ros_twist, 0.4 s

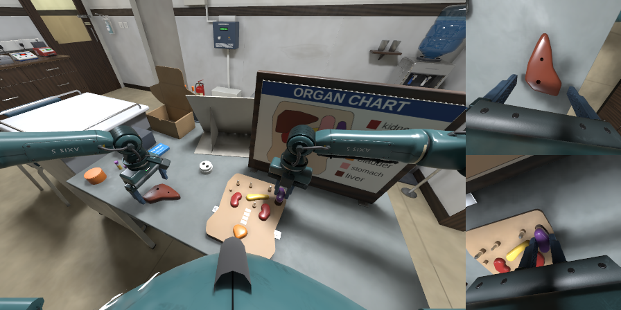R 410 -162 58, -4 2 -100, -45 -89 0, 24. L 441 277 44, 0 0 -100, -93 38 0, 100. Base. Head 0 42. Camera 113 0 494, 74 0 -67, 0 -100 0

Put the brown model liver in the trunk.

right_twist: {linear: {x: 0.000, y: -0.002, z: -0.028}, angular: {x: 0.00, y: 0.00, z: 0.00}}
right_gripper: {position: 0.021}
left_twist: {linear: {x: -0.001, y: 0.000, z: -0.031}, angular: {x: 0.00, y: 0.00, z: 0.00}}
left_gripper: {position: 0.100}
cmd_vel: {linear: {x: 0.000, y: 0.000}, angular: {z: 0.000}}
head: {pan: 0.00, tilt: 0.00}
